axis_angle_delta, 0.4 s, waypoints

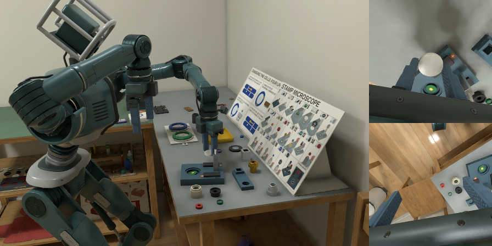R 343 -241 288, 0 -1 -100, 0 100 -1, 110. L 485 59 74, 1 0 -100, 67 -74 1, 43. Base. Camera 659 -1148 616, -20 92 -33, 98 19 -5

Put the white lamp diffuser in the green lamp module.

left position: -4.6 -7.2 -0.3; rotation: 0.33 0.58 0.75 0.6; gripper: 4.0
